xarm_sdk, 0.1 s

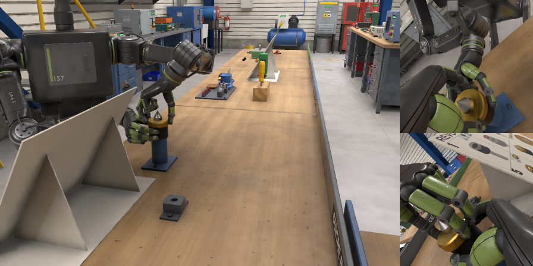R 463 197 108, 66 73 -18, 74 -67 0, 50, tips 16 13 125, 24 78 125, 6 78 125, -10 43 56, -22 42 51. L 460 198 144, 0 0 -100, 70 71 0, 55, tips 22 -12 125, 24 -82 125, 5 -82 126, -10 -43 56, -22 -42 51. Base. Camera 1458 -117 466, -86 39 -33, 41 91 -1
right.set_servo_cartesian([463.1, 196.8, 108.3, 179.9, -79.8, 47.8])
right.set_gripper_position(440)
right.move_thumb(16.2, 13.3, 124.6)
right.move_index(24.1, 77.7, 125.1)
right.move_middle(6.0, 78.3, 124.8)
right.move_ring(-10.2, 42.8, 55.6)
right.move_little(-21.8, 41.8, 50.5)
left.set_servo_cartesian([459.9, 197.7, 143.7, 179.8, 0.0, 135.4])
left.set_gripper_position(487)
left.move_thumb(21.7, -11.9, 124.7)
left.move_index(24.2, -81.5, 125.4)
left.move_middle(5.0, -82.2, 125.5)
left.move_ring(-10.4, -43.0, 56.1)
left.move_little(-22.0, -42.0, 50.9)
base.move(0.0, 0.0, 0.0)

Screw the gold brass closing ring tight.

right.set_servo_cartesian([460.5, 195.3, 108.9, 181.9, -80.0, 46.8])
right.set_gripper_position(325)
right.move_thumb(16.2, 16.3, 124.6)
right.move_index(24.1, 76.7, 125.1)
right.move_middle(6.0, 76.9, 124.8)
right.move_ring(-10.6, 42.3, 56.1)
right.move_little(-21.4, 41.8, 50.6)
left.set_servo_cartesian([460.5, 197.0, 144.4, 180.0, 0.0, 134.5])
left.set_gripper_position(369)
left.move_thumb(20.4, -14.4, 124.7)
left.move_index(24.2, -80.6, 125.4)
left.move_middle(5.0, -81.3, 125.5)
left.move_ring(-10.5, -42.6, 56.3)
left.move_little(-21.4, -41.6, 51.2)
